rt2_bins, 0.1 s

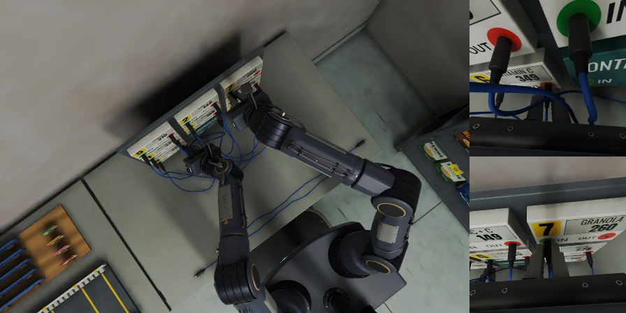R 676 -99 275, 70 0 -71, 0 -100 0, 11. L 677 103 75, 71 29 -65, 0 -91 -41, 11. Base. Camera 435 59 1260, 11 -6 -99, -60 -80 -2

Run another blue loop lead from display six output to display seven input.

0 128 127 128 128 127 128 205 128 128 128 128 128 128 205 128 128 128
